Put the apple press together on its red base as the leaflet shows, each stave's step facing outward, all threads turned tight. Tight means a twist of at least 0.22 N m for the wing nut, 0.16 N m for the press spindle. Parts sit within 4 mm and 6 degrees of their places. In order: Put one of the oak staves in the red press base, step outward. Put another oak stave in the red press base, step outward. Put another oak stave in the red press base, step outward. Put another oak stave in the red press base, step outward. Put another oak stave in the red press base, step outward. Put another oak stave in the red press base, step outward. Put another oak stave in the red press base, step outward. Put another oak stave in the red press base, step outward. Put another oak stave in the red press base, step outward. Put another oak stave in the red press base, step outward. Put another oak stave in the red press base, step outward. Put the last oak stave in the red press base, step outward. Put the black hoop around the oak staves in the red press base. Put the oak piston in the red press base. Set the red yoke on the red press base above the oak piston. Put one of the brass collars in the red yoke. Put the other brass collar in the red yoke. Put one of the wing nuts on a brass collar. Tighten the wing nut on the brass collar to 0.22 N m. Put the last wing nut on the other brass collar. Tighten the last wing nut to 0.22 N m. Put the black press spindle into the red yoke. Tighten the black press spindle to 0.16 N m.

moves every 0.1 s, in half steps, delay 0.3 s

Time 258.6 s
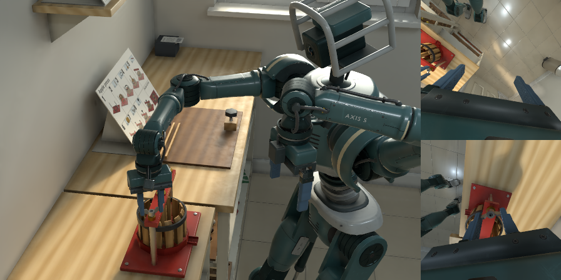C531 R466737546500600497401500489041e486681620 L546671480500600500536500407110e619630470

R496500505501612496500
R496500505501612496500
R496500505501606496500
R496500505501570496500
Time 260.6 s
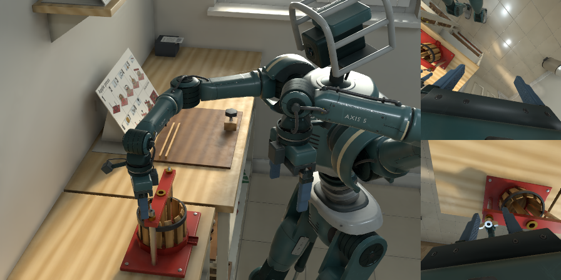C531 R458737550501600497476503597050e486682621 L545671480500600500536500407110e619630470

R538500526
R545500514
R549500502
R543500487
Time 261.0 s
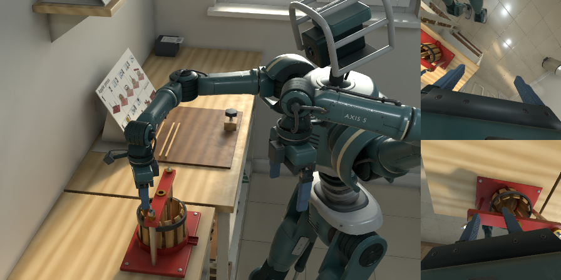C531 R461737558501600497476503597050e485682631 L545671480500600500536500407110e619630470

R532500471
R514502463
R498502460
R478502463
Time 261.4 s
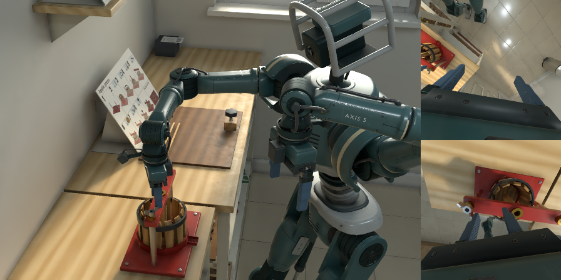C531 R470737556501600497476503597050e485682631 L545671480500600500536500407110e619630470

R465500470
R455500483
R450500497
R453500515
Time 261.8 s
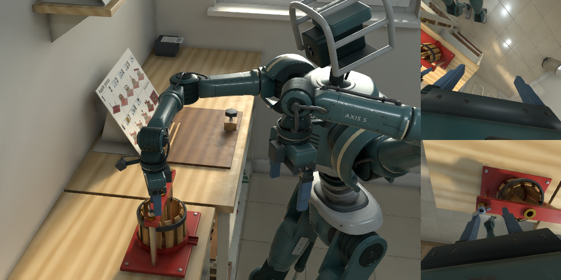C531 R467737549501600498476503597050e486682622 L545671480500600500536500407110e619630470

R467500527
R485500536
R504502541
R524502538
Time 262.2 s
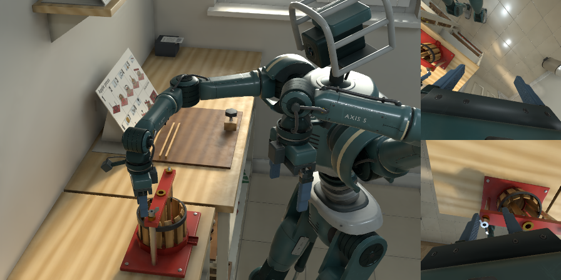C531 R458737551501600497476503597050e486682621 L545671480500600500536500407110e619630470

R537502531
R546500515
R549500502
R543500487
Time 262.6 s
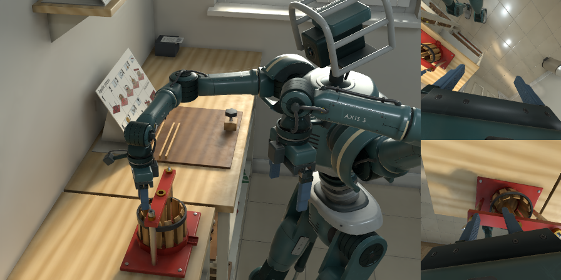C531 R461737558501600497476503597050e485682631 L545671480500600500536500407110e619630470

R531500473
R516500462
R499500459
R479500461
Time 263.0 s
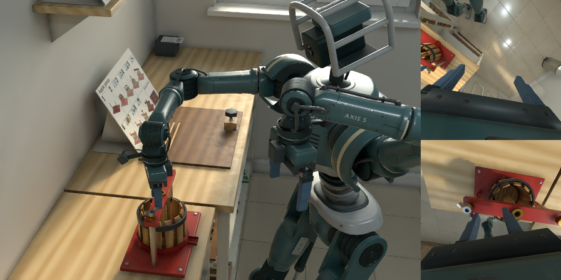C531 R470737556501600497476503597050e485682631 L545671481500600500536500407110e619630470

R463500469
R454500485
R448500498
R453502515
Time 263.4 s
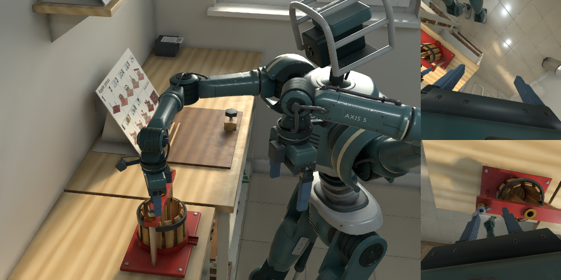C531 R467737549501600498476503597049e486682622 L545671480500600500536500407110e619630470

R468502526
R485500536
R501500541
R521500539
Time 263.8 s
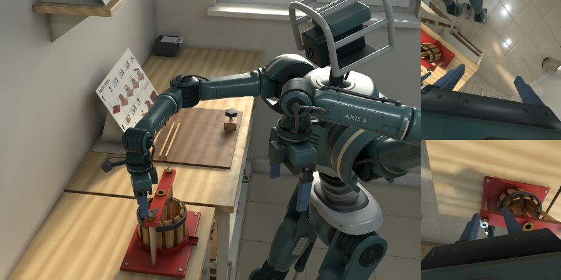C531 R458738551501600497476503597050e486683621 L545671480500600500536500407110e619630470

R537500531
R546500515e498494529
R549502502e499490514
R544500486e501496498
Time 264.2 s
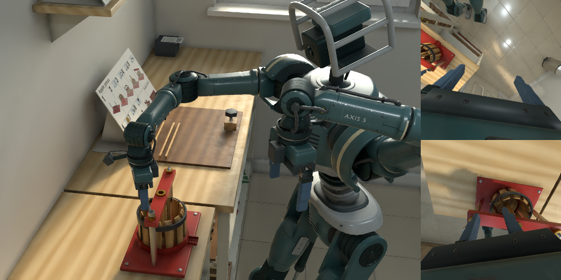C531 R461738558501600497476503597050e485683631 L545671480500600500536500407110e619630470

R533500473
R515500461
R498502460
R478502463
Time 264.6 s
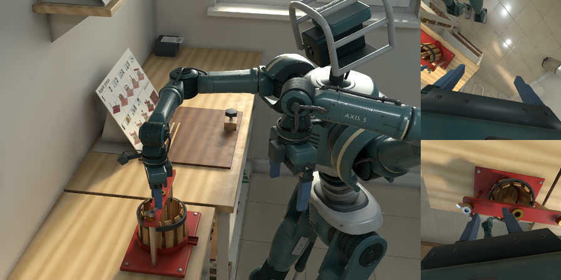C531 R470738556501600497476503597050e485681631 L545671481500600500536500407110e619630469

R465500470
R454500485
R448500498
R453500515
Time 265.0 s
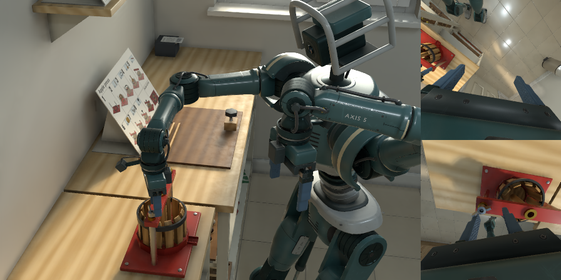C531 R467738549501600498476503597050e486682622 L545671480500600500536500407110e619630469

R468500526
R485500536
R501500541
R522502540
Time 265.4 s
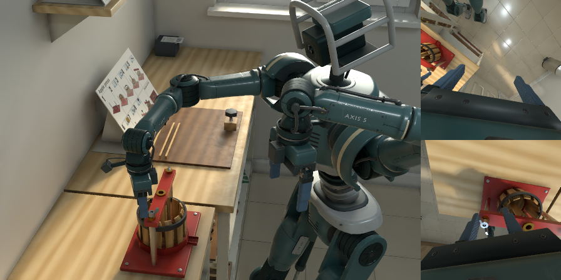C531 R458738551501600497476503597050e486682621 L545671480500600500536500407110e619630469

R537502531
R547500514
R550500500
R544500486
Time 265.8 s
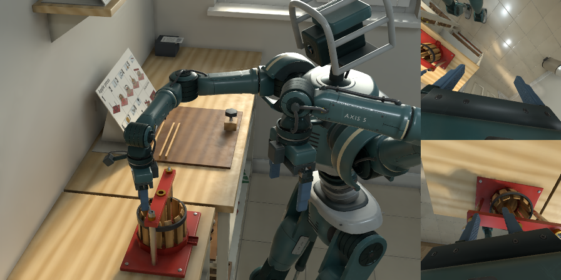C531 R461738558501600497476503597050e485682631 L545671480500600500536500407110e619630469

R531500473
R515500464
R500500460
R492500461
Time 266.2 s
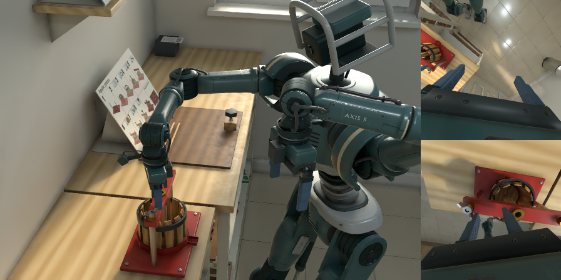C531 R470738556501600497476503597050e485682631 L545671481500600500536500407110e619630469

R491500466
R489500474
R492500481
R486500492
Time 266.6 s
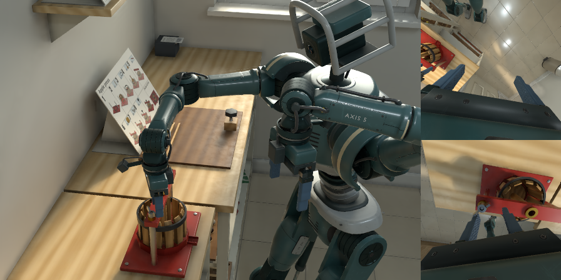C531 R469738549501600498476503597050e486682623 L545671480500600500536500407110e619630469

R482500497
R487500500
R494500501
hold
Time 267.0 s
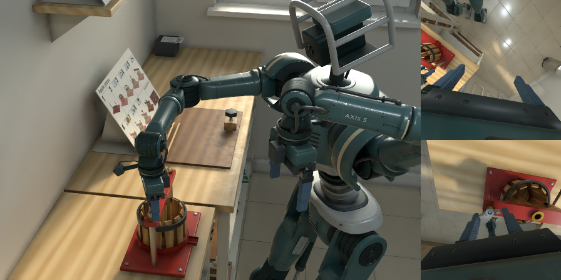C531 R466738546501600497476503597050e487682619 L545671480500600500536500407110e619630469

hold
hold
R500500497499460502503
R500498493498422503500
R502498494496404505500
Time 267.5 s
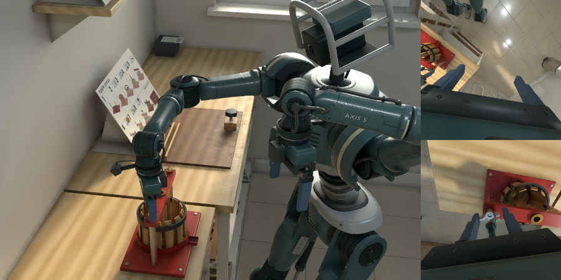C531 R466738546501600497476503597050e487682619 L545671480500600500536500407110e619630469

R501500496496402505500
R500500500496404505500
R500500500498410503460
R500500500498442503460
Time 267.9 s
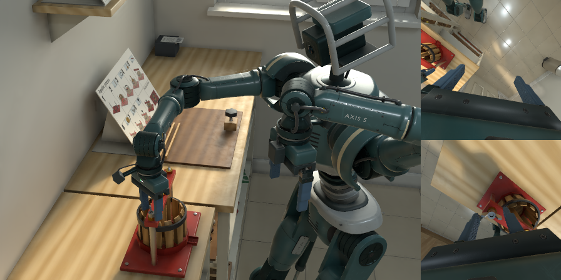C531 R466738545500600496423503564053e487682619 L545671480500600500536500407110e619630469

R501500498499478502460
R500500500500496500460
hold
hold
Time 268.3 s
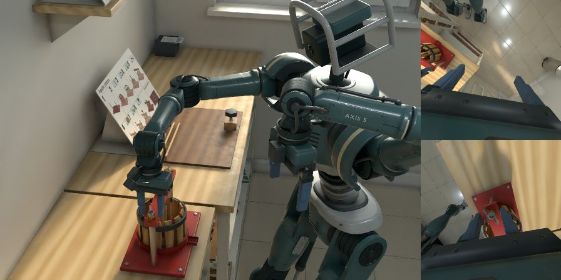C531 R466738545500600494403502526032e486682620 L545671480500600500536500407110e619630469

hold
hold
hold
hold
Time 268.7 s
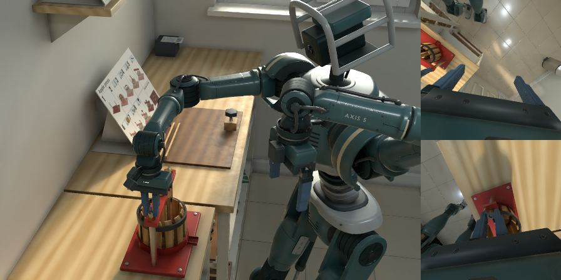C531 R466738545500600495403502525016e486682620 L545671480500600500536500407110e619630469

R501500498500522500500
R501500498500544500500
R501500498500552500500
R501500498500554500500
R501500498500554500500
R501500498500554500500
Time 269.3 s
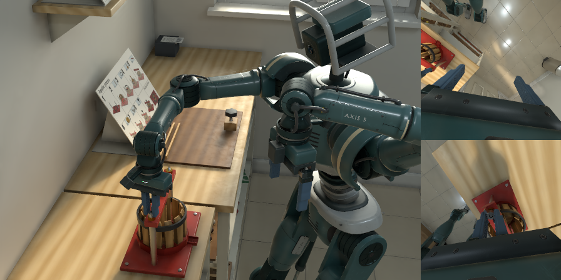C531 R465738545499600495412502548016e486682620 L545671480500600500536500407110e619630469

R501500498500554500500
R501500498500550500500
R501500498500538500500
R500500500500482500500
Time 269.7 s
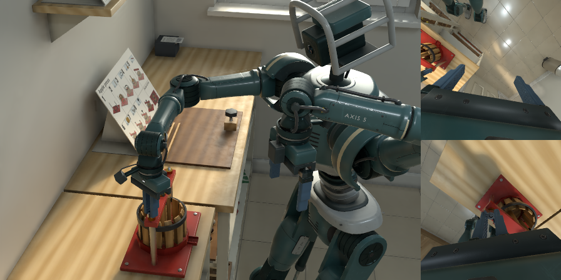C531 R465738545497600495437502578016e486682620 L545671480500600500536500407110e619630469

hold
hold
hold
hold
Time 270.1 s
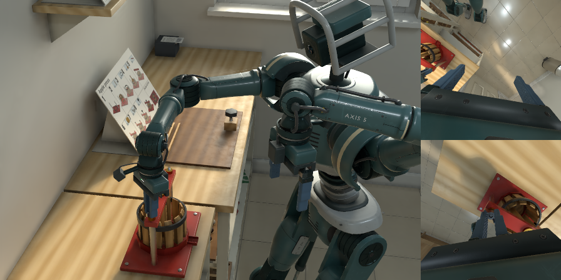C531 R465738545497600496438501578016e486682620 L545671480500600500536500407110e619630469

R500500500498518499500
R500500500498534499500
R500500500498542499500
R500500500500540497500
R500500500500526497500
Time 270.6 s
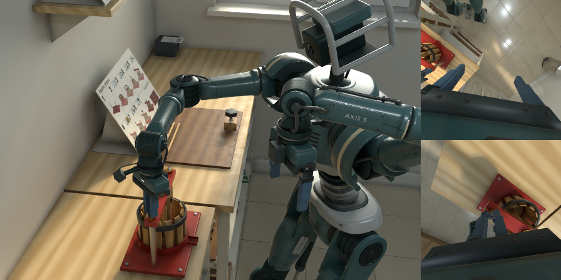C531 R465738545497600495444502583016e486682620 L545671480500600500536500407110e619630469

hold
hold
R501500498500502500516
hold
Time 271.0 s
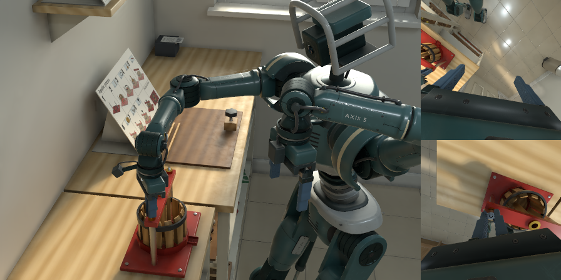C531 R465738546497600496463503593016e486682620 L545671480500600500536500407110e619630469

R500500500
hold
hold
hold
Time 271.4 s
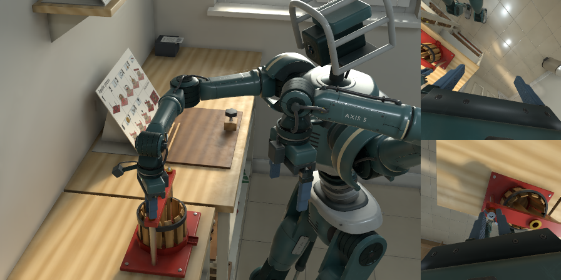C531 R466738545497600496464503593032e486682620 L545671480500600500536500407110e619630469

R502472501
R502446507500498500500
R506442525499494502500
R514458551500490500497
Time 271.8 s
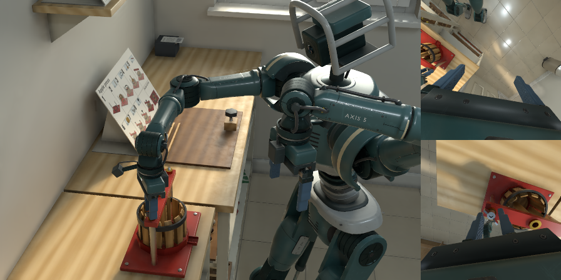C531 R466736546497600496464503593032e486681620 L545671480500600500536500407110e619630469

R523484585501486498500
R531506611501480498500
R537518626501478498500
R539518630501476498500
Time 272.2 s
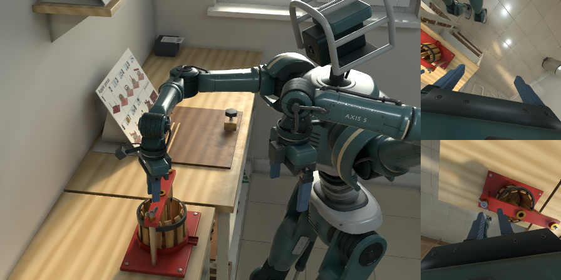C531 R468727556497600495458503591029e485677631 L545671480500600500536500407110e619630469

R540520632501476498500
R539520633501476498500
R539520633502476497500
R539520633502476497500
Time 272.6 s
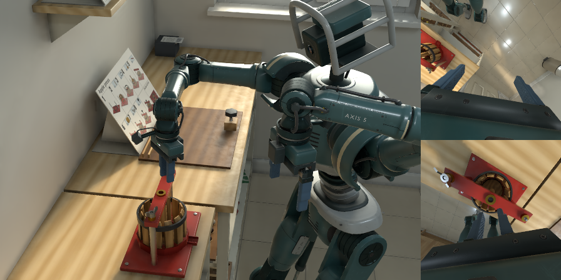C531 R477731583498600495443503582029e489680659 L545671480500600500536500407110e619630469

R538518632503476500500
R538518632503476500500
R538520632501476498500
R539520633501476498500
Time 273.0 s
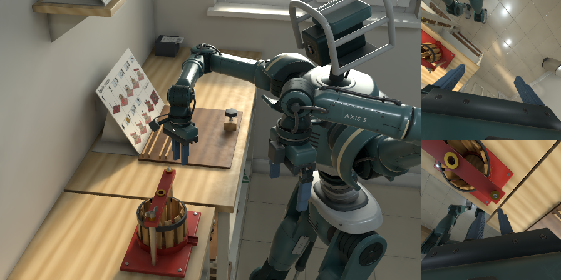C531 R485735610499600496430502571029e504681685 L545671480500600500536500407110e619630469

R539518633501478498500
R539518630503478500500
R537518629503476500500e640486544 Le500500500
R539518630503476500500e638488527
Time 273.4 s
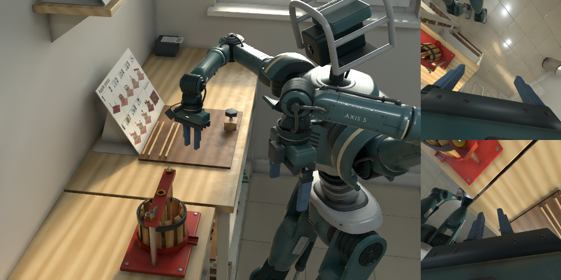C531 R493739638500600496419502558029e531679705 L545671480500600500536500407110e619630469

R538518632501476498500e630486514
R538518632501476498500e619482503
R539518630503476500500e608484494
R539518630502476501500e588488487
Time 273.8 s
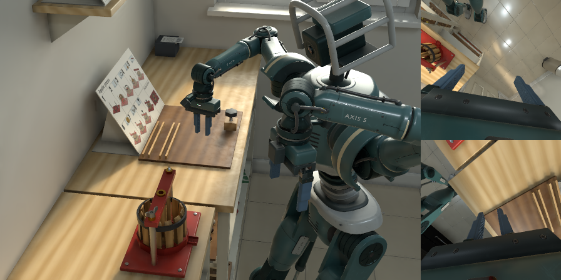C531 R501742666500600497410502543029e560676712 L545671480500600500536500407110e619630469

R537518629502476501500e577492486
R536516631503476500500e558494487
R536518631503476500500e541498489
R537518629501474498500e529502492
